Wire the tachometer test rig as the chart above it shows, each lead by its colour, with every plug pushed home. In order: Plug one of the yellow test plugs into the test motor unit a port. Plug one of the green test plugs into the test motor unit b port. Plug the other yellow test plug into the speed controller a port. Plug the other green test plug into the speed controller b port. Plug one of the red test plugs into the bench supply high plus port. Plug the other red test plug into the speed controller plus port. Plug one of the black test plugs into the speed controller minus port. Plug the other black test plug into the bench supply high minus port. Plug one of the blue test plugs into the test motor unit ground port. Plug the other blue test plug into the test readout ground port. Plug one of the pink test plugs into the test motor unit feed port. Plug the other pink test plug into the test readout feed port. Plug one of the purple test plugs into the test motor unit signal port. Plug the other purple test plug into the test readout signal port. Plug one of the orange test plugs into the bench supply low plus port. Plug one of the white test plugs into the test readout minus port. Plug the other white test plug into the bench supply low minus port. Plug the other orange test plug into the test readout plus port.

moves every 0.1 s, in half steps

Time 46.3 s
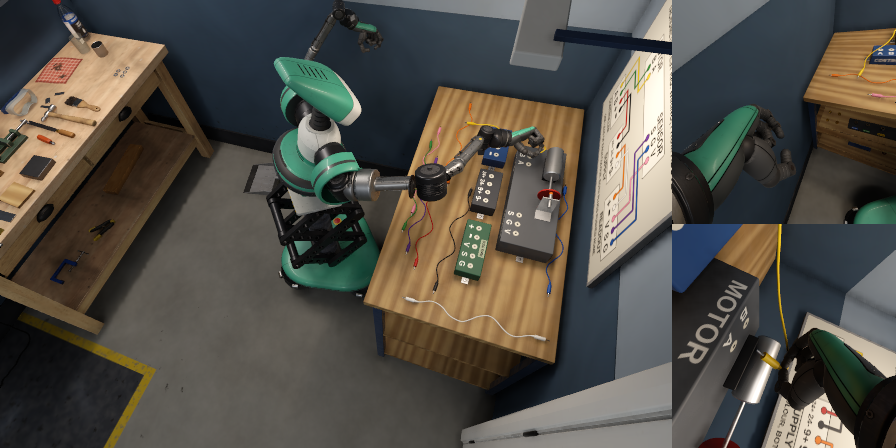C560 R650796485575525439564496576000t518537607i519552608m507545563r490543556l478541551e543760436 L505780625512594468409497459009t517470606i518436608m506457574r490460566l478461560e424800622

R507524490483500483500
R506518492486500485500
R502510497491500491500
hold
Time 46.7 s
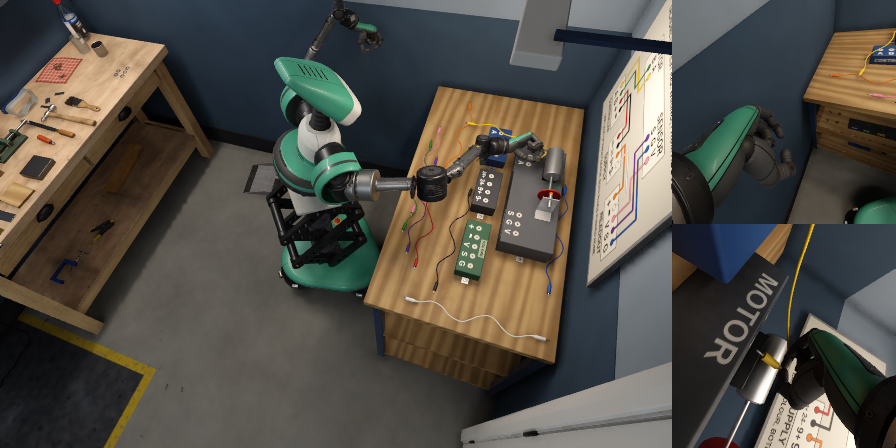C560 R651799484577511437564497577000t518537607i519552608m507545563r490543556l478541551e543764438 L505780625512594468409497459009t517470606i518436608m506457574r490460566l478461560e424800622

hold
hold
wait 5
R498502499
R500506500
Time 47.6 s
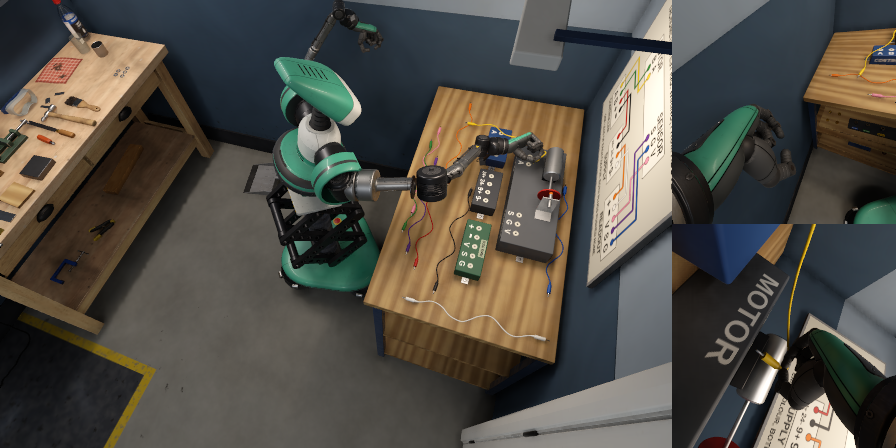C560 R651800484577511437564497577000t518537607i519552608m507545563r490543556l478541551e543764438 L505780625512594468409497459009t517470606i518436608m506457574r490460566l478461560e424800622

R500508500
R499506502
R497504500
R496506502
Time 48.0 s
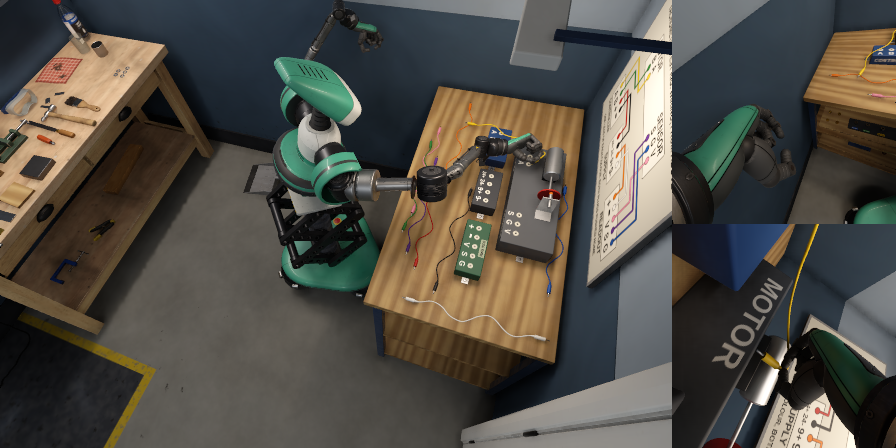C560 R651801484577511437564497577000t518537607i519552608m507545563r490543556l478541551e544765438 L505780625512594468409497459009t517470606i518436608m506457574r490460566l478461560e424800622

R496508502
R496510502
hold
hold
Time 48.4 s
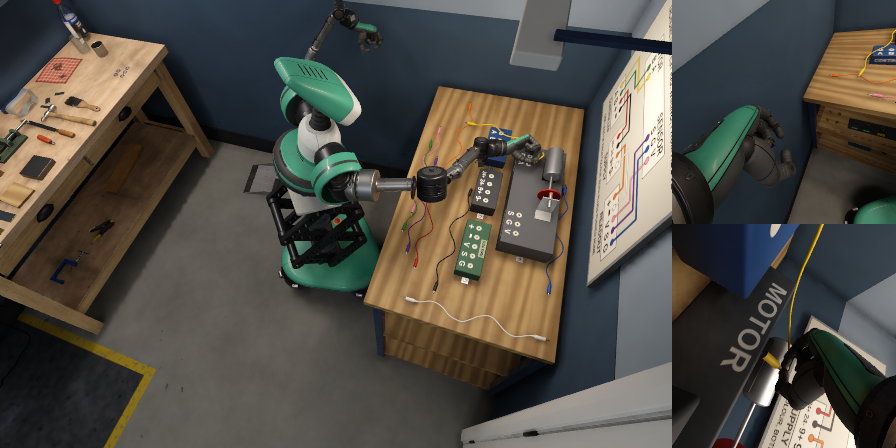C560 R650803484577511437564497577000t517537607i519552608m507545563r490543556l478541551e544766438 L505780625512594468409497459009t517470606i518436608m506457574r490460566l478461560e424800622

hold
hold
hold
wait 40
R491500509
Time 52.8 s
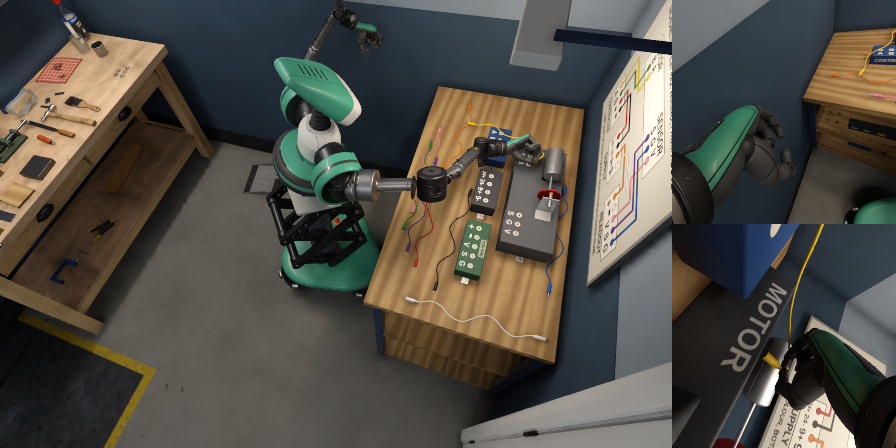C560 R650803484577511437564497577000t517537606i519552608m507545563r490543556l478541551e544766438 L505780625512594468409497459009t517470606i518436608m506457574r490460566l478461560e424800622

R484500515
R480504517t501507497i501494497
R481508516t501508496i501493496
R489512512502500504500t502509495i502492495
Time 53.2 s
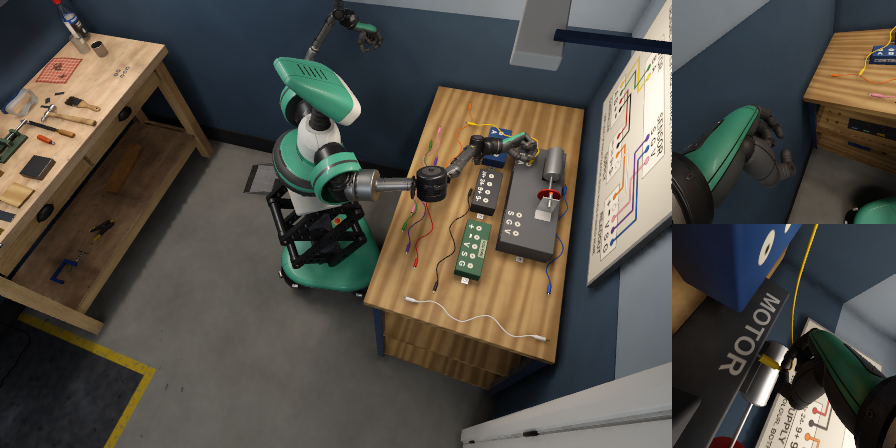C560 R647802487577510437564497577000t516537607i519552608m507545563r490543556l478541551e544765438 L504780625512594468409497459009t517470606i518436608m506457574r490460566l478461560e424800622

R496516505506500509500t502510494i502491494
R500516500507500510500t502512493i502490493
R498520499509498511500t503513493i502489493
R500524500509498514500
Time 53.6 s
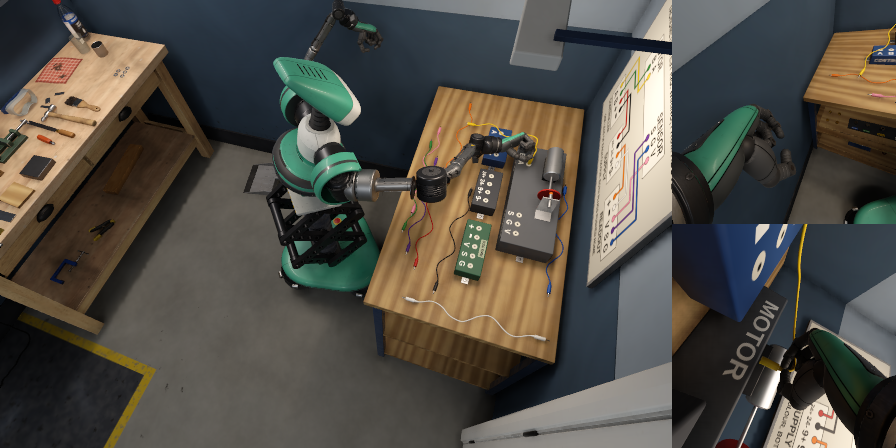C560 R646804488576517437564497577000t514537607i519552609m507545563r490543556l478541551e544765438 L504780625512594468409497459009t517470606i518436608m506457574r490460566l478461560e424800622

R500528500508500516500i502488492
R500530500508500516500
R501530498508500513500
R501528498505500511500
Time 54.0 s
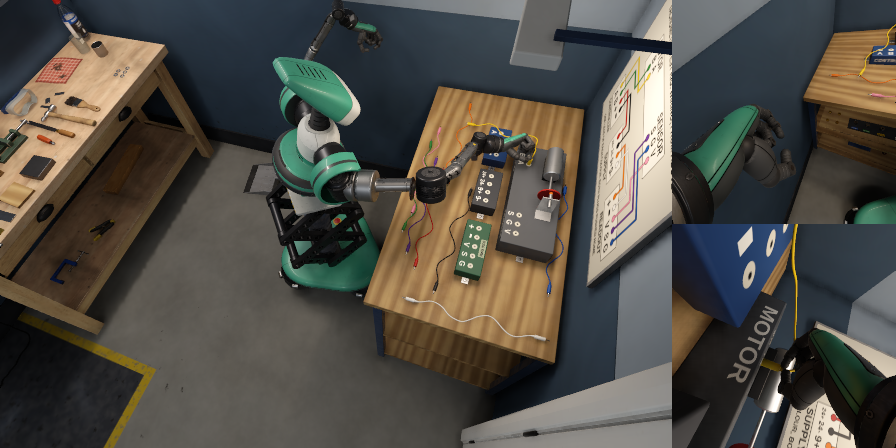C560 R646806488574528439564497577000t513538607i519553609m507545563r490543556l478541551e543765437 L504780625512594468409497459009t517470606i518436608m506457574r490460566l478461560e424800622

R501526498
R501512498
R501498498e498490496
R501494498e498488499
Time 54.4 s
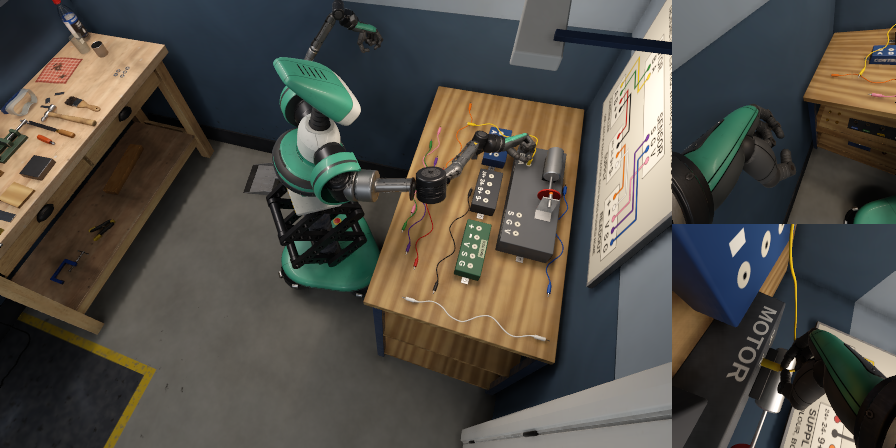C560 R646806488573531440564499577000t514538607i519553609m507545563r490543556l478541551e543764437 L504780625512594468409497459009t517470606i518436608m506457574r490460566l478461560e424800622

R501494498500500500500
hold
hold
R500498500
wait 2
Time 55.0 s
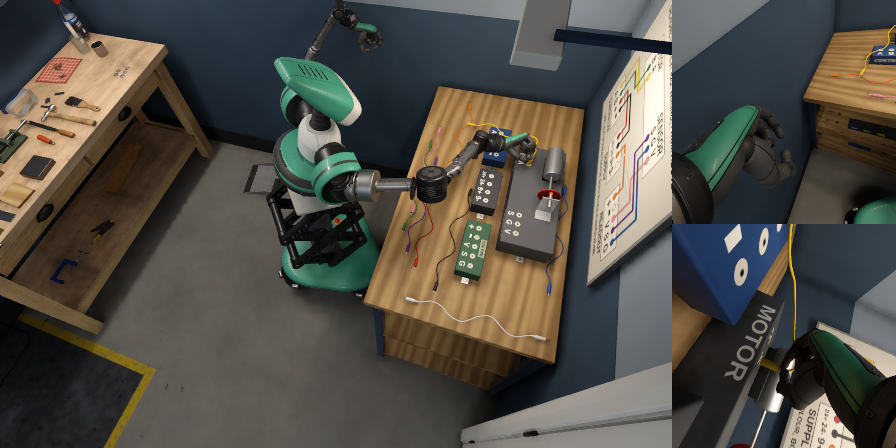C560 R646806488574531440564499577000t515537607i519553609m507545563r490543556l478541551e543764437 L505780625512594468409497459009t517470606i518436608m506457574r490460566l478461560e424800622

Rt503511493i502489492m500500501
Rt503505496i501497495m500500502r500499504l501498502
Rt502498499i499505498m500500507r500498508l501498505
Rt501495500i498508499m500498511r500499506l501498508
Ri499509501m500499508r500499503
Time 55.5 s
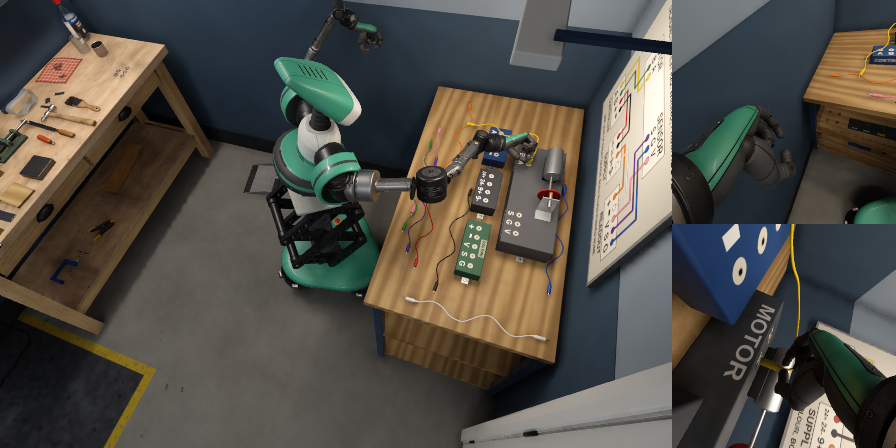C560 R646806488574531440564499577001t517535606i518558608m507544571r490541563l479539557e543764437 L505780625512594468409497459009t517470606i518436608m506457574r490460566l478461560e424800622

Ri499505501r500500502
Rm500500502
Rr500500502
R494496505
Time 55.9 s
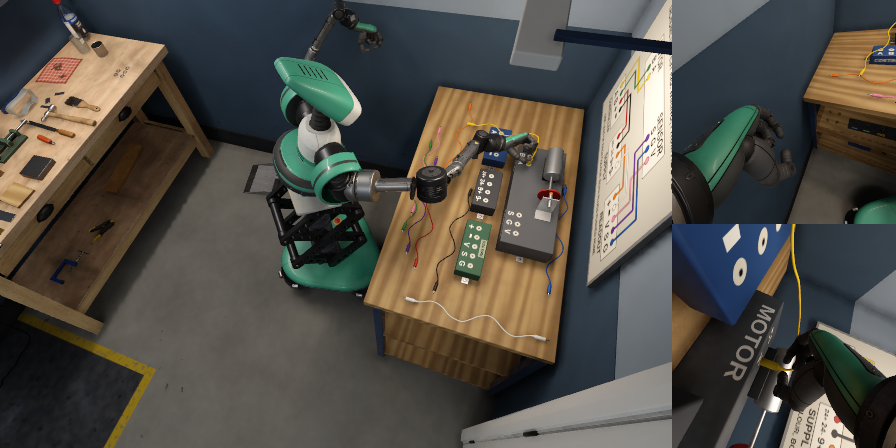C560 R646806488573531440564499577005t517533607i518562608m507543574r490541565l479539559e543764437 L505780625512594468409497459009t517470606i518436608m506457574r490460566l478461560e424800622

R483490513r500499501
R470480525r500499501
R458472534
R449468539502502504500t500497500i500502500
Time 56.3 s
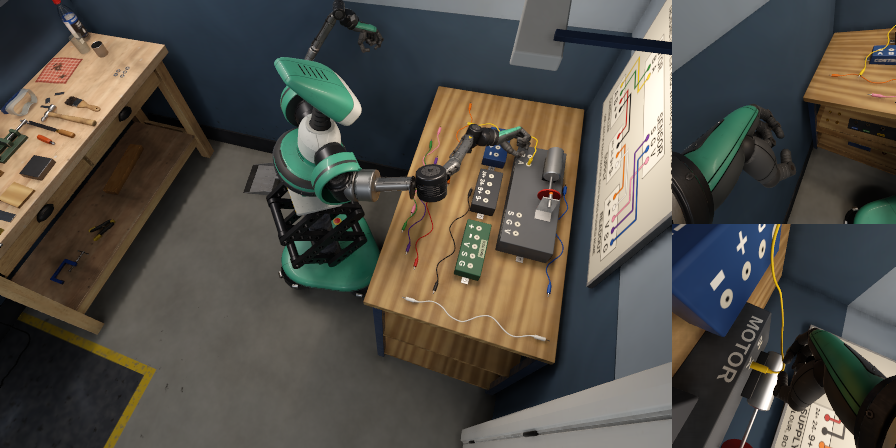C560 R639801494573531440564499577005t517532607i518562608m507543575r490540566l479539559e543762436 L505780625512594468409497459009t517470606i518436608m506457574r490460566l478461560e424800622

R446470537506506509500e497474510
R445482532511512515500
R446498523517516520500
R449508519521518523500
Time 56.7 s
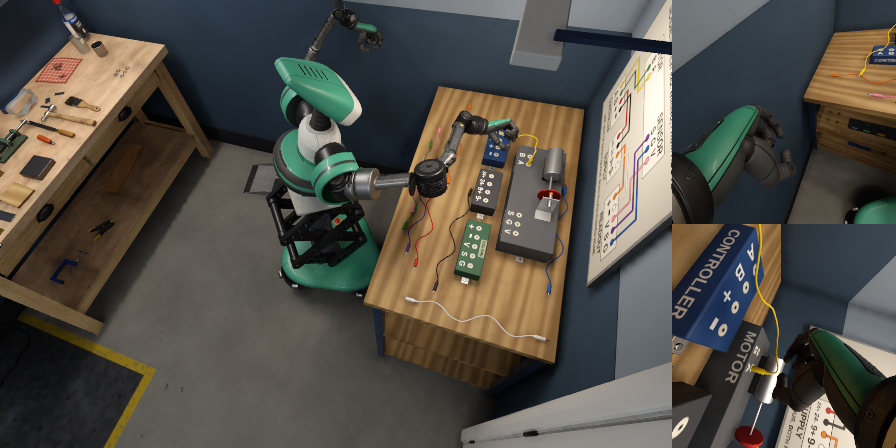C560 R627799500564545438570499571009t517530607i518564608m507543575r490540566l479539559e542758438 L505780625512594468409497459009t517470606i518436608m506457574r490460566l478461560e424800623

R449512515522520524500
R449512515523522522500
R449512515523522522500
R448512517525520520500e501500506
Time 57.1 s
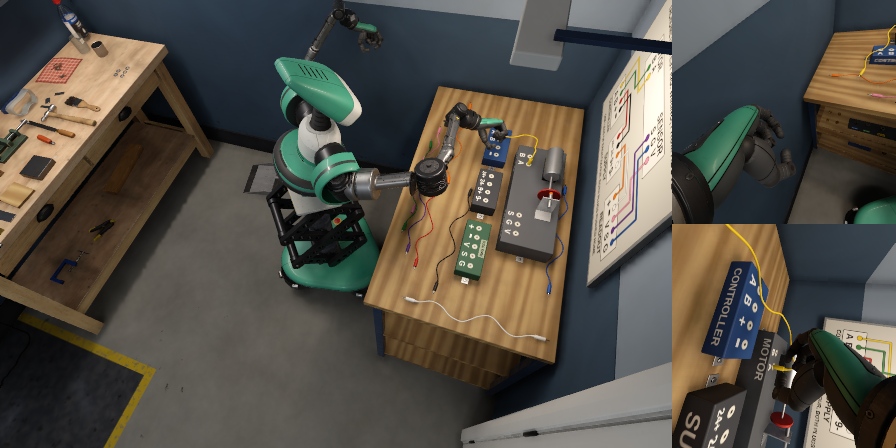C560 R616803503545565439580500560009t517530607i518564608m507543575r490540566l479539559e543758439 L505780625512594468409497459009t517470606i518436608m506457574r490460566l478461560e424800623

R449512515526520519500e500500500
R449512515526520519500e500500500
R449514515527520520500
R451510513530522517500
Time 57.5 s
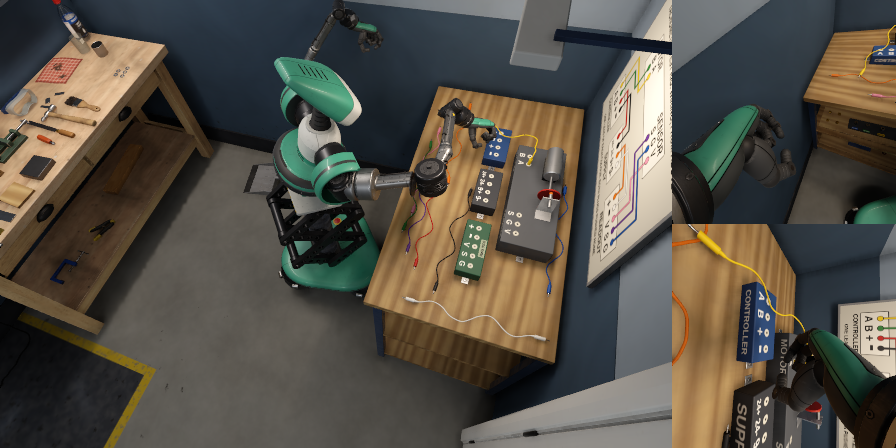C560 R605806506528581449588500547009t517530607i518564608m507543575r490540566l479539559e543758439 L505780625512594468409497459009t517470606i518436608m506457574r490460566l478461560e424800623

R451514513528522516500
R449512515528520516500
R449512515529520514500
R451512513529522511500
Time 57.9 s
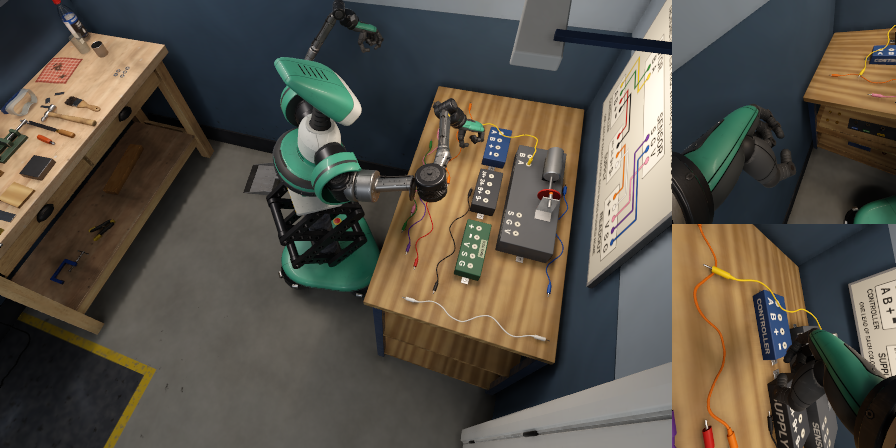C560 R593810510512593465594501534009t517530607i518564608m507543575r490540566l479539559e543761436 L505780625512594468409497459009t517470606i518436608m506457574r490460566l478461560e424800622

R451514513529522511500
R449512515530520510500e497510478
R449514512531520508500e495506476
R448512514531520508500e495510476
